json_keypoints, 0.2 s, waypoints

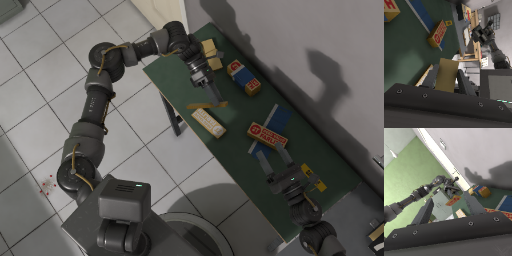R 500 -73 199, 37 91 17, 85 -26 -46, 72. L 557 180 121, -29 -86 -43, -57 -20 79, 44. Base. Camera 123 -219 1400, 22 29 -93, 65 -76 -9
{"right": {"points": [455.7, -182.8, 178.1, 460.8, -61.3, 220.0, 539.2, -85.0, 177.2]}, "left": {"points": [592.5, 283.0, 172.5, 538.7, 174.0, 147.0, 575.6, 186.8, 95.8]}, "base": [0.0, 0.0, 0.000]}

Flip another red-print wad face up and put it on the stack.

{"right": {"points": [455.5, -182.6, 178.3, 460.7, -61.1, 220.1, 539.0, -84.8, 177.4]}, "left": {"points": [587.6, 267.3, 171.8, 545.4, 152.4, 155.7, 571.7, 164.8, 104.8]}, "base": [0.1, 0.0, 0.000]}
